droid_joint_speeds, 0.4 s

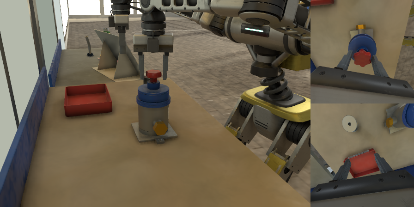R joints 120 55 -107 95 -73 96 -122, 450 -295 226, 0 0 -100, 35 94 0, 70. L joints 109 2 -99 74 -69 88 -50, 449 -52 189, 0 0 -100, -87 50 0, 56. Torso joints 355. Base. Camera 806 635 417, -43 -82 -38, -88 47 1

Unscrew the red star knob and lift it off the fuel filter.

[0.00, 0.00, 0.00, 0.00, 0.00, 0.00, 0.00, 0.37, -0.13, 0.02, 0.19, 0.02, -0.20, 0.12, -2.04, 0.49, 0.001, 0.000, 0.000, 0.000]
